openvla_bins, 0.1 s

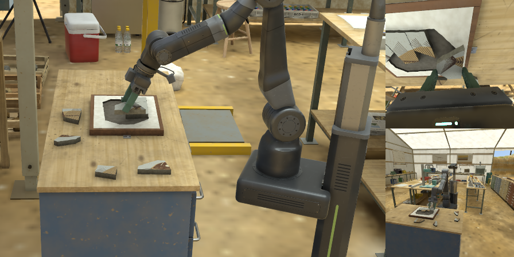R -213 -79 2053, -49 80 34, 14 46 -88, 58. Base. Camera 1770, 6 -91 -41

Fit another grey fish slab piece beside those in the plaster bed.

121 121 144 129 126 127 109 128 128 128
